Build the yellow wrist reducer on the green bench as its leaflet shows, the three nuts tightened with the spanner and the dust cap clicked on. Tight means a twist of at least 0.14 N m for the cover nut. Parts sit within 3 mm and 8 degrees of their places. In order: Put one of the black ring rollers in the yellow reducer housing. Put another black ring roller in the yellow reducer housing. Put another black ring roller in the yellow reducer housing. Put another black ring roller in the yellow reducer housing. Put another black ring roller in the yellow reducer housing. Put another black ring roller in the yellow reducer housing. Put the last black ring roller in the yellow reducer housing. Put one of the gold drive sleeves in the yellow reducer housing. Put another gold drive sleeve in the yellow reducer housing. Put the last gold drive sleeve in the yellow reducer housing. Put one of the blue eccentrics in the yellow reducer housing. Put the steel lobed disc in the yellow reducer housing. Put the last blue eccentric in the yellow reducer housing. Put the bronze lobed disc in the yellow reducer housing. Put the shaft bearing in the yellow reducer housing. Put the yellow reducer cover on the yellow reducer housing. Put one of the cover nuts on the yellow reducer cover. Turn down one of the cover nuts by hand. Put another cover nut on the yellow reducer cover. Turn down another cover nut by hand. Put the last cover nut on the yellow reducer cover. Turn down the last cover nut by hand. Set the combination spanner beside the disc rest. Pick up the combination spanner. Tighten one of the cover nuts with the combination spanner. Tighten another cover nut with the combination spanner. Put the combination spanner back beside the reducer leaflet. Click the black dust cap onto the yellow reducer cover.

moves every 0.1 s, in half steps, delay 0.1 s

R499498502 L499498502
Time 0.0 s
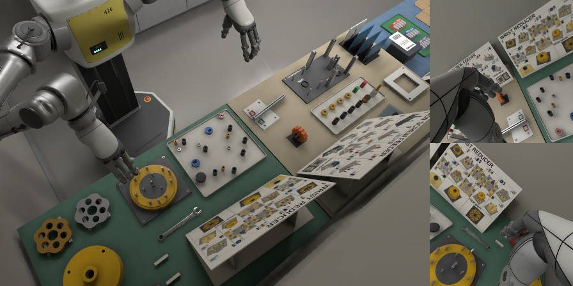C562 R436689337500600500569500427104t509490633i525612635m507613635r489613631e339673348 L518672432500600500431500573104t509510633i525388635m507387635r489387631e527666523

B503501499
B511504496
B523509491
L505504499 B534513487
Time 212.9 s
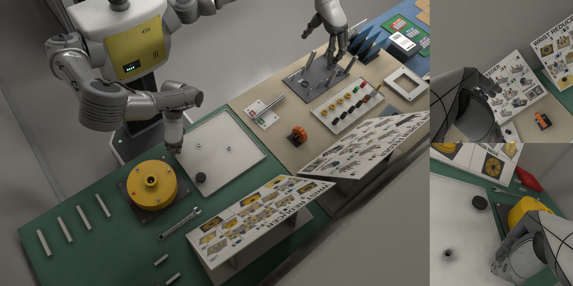C562 R471750378500600500494500400001t517538634i518562635m507547575r489544566e433646353 L578658418500600500440500580104t509510633i525388635m507387635r489387631e565660510

R493408484t501511497m500500497r500501497
R486414457500498500500
R480438429t501511497m500500497r500501497
R474470407
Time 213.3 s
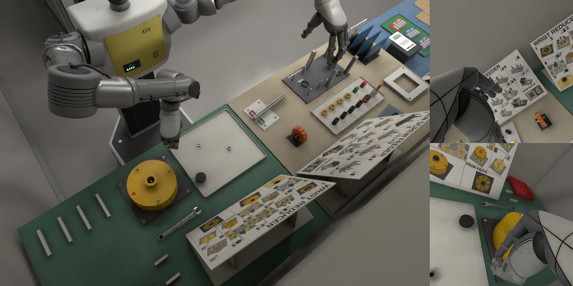C562 R468731370500600500495500400001t517538634i518562635m507547571r489545562e416632351 L578658418500600500440500580104t509510633i525388635m507387635r489387631e565660510

R472492396500498500500m500500497r500501498
R471498394e418508469
R470498395m500501498r500502499e424508475
R472498396498498499500
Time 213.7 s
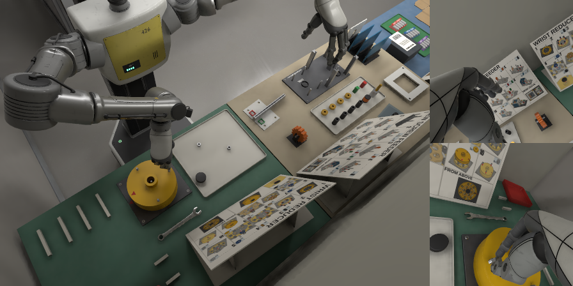C562 R463731348500600500496500400001t517538634i518563635m507548568r489546560e398633344 L578658418500600500440500580104t509510633i525388635m507387635r489387631e565660510

R472498396
R472498399498498499500
R476506416
R483518443
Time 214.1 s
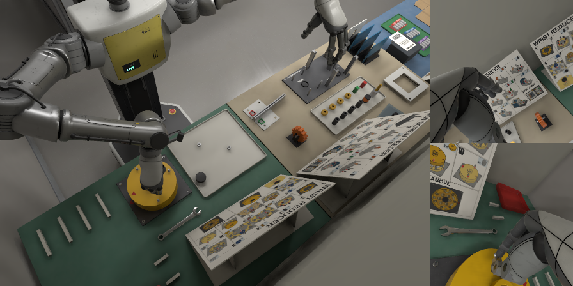C562 R458731327500600500497500400001t517538634i518563635m507548568r489547560e384636341 L578658418500600500440500580104t509510633i525388635m507387635r489387631e565660510

R492518472
R496510491
R498500499
hold
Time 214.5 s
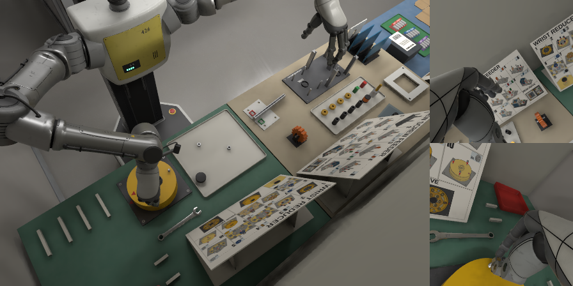C562 R457734323500600500497500400001t517538634i518563635m507548568r489547560e383638340 L578658418500600500440500580104t509510633i525388635m507387635r489387631e565660510

hold
R497502501
R496506502
R498508503
R499510502
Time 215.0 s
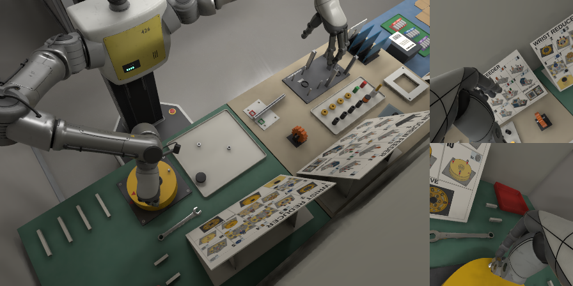C562 R457735323500600500497500400001t517538634i518563635m507548568r489547560e384639339 L578658418500600500440500580104t509510633i525388635m507387635r489387631e565660510

R497510501
R497510501
R497508501
hold
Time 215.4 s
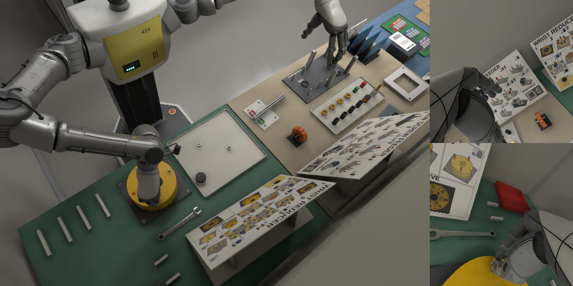C562 R457737323500600500497500400001t517538634i518563635m507548568r489547560e384640339 L578658418500600500440500580104t509510633i525388635m507387635r489387631e565660510

Rt501506498i500495498
Rt500501500i500501500
Rt500499500
hold
Rt500499500i500501500
hold
R495500501
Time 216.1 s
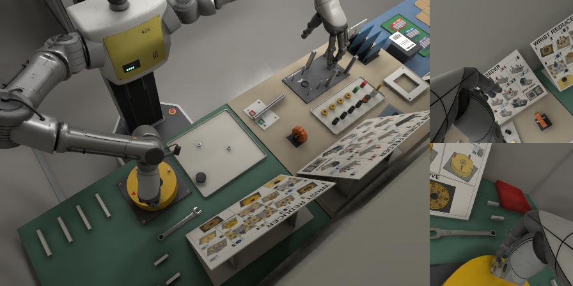C562 R457737323500600500497500400004t516536634i518565635m507548568r489547560e385640339 L578658418500600500440500580104t509510633i525388635m507387635r489387631e565660510

R490502501
R487502502
R486502501
R486502501t500499500m500500501r500499501
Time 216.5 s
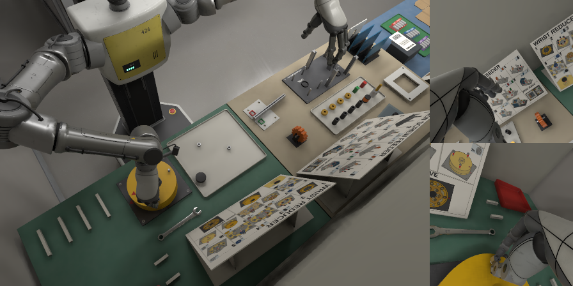C562 R455738323500600500497500400005t516536634i518565635m507548568r489547560e383640339 L578658418500600500440500580104t509510633i525388635m507387635r489387631e565660510

R488502500m500500502r500498504
R493500500i499500500m500499508r500499505
Rm500499505r500499506
Ri499500500m500497505r500499506
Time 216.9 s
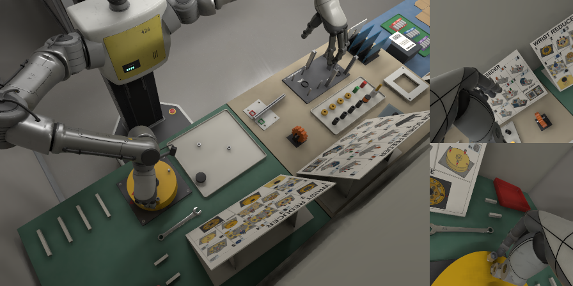C562 R454738323500600500497500400005t516535634i517565636m507547573r489545564e382640339 L578658418500600500440500580104t509510633i525388635m507387635r489387631e565660510

Rm500499504r500499505
R498498496m500499504r500499504
R497498489e503498502
R507498485m499501502
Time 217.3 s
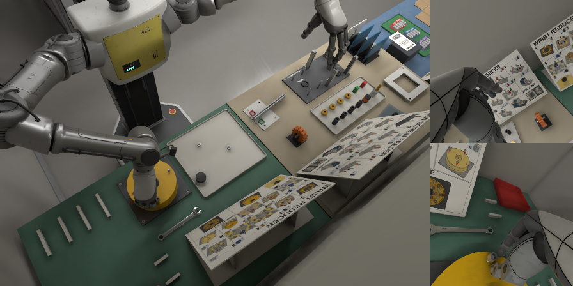C562 R454738322500600500497500400004t516535634i517566636m507546578r489544571e382640339 L578658418500600500440500580104t509510633i525388635m507387635r489387631e565660510

R531498491
R542498504m500501502
R531498526500500500500t501506499
R499500532t501506499
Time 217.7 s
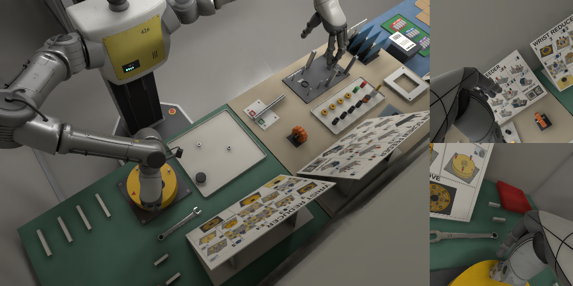C562 R460738322500600500497500400007t516533635i517566636m507547580r489544571e387641339 L578658418500600500440500580104t509510633i525388635m507387635r489387631e565660510

R463498522t500502499
R452498499
R462500477t500499500
R497500470
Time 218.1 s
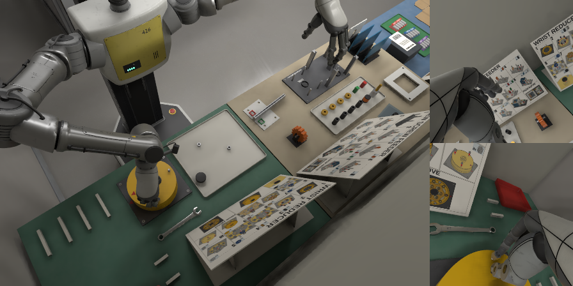C562 R454738323500600500498500400005t516536634i517566636m507547580r489544571e382640339 L578658418500600500440500580104t509510633i525388635m507387635r489387631e565660510

R531500479
R543500503
R531498526t501506499
R499498532t501506499
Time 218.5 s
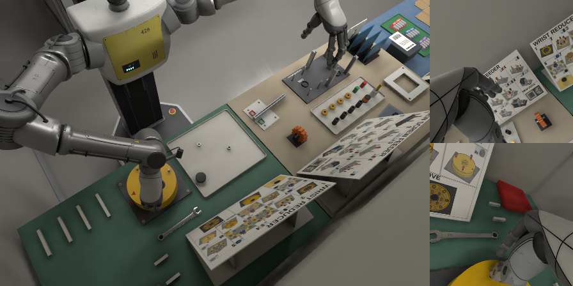C562 R460738323500600500497500400006t516534634i517566636m507547580r489544571e388641339 L579658418500600500440500580104t509510633i525388635m507387635r489387631e565660510

R463496522t500502500e482490503
R453496500
R462500477t500499500
R495500469
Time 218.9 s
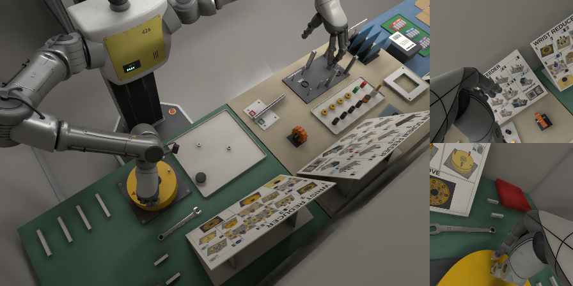C562 R454738323500600500498500400005t516536634i517566636m507547580r489544571e382640339 L578658418500600500440500580104t509510633i525388635m507387635r489387631e565660510

R531500479
R543500503
R531498526t501506499
R499498532t501507499
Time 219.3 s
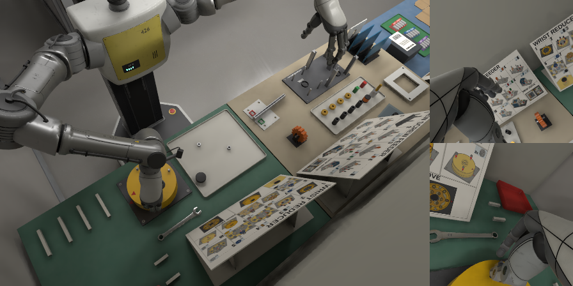C562 R460738322500600500497500400008t516532635i517566636m507547580r489544571e387641339 L578658418500600500440500580104t509510633i525388635m507387635r489387631e565660510

R463498522t500502500
R452498499
R462500477t500499500
R497498470i500496499
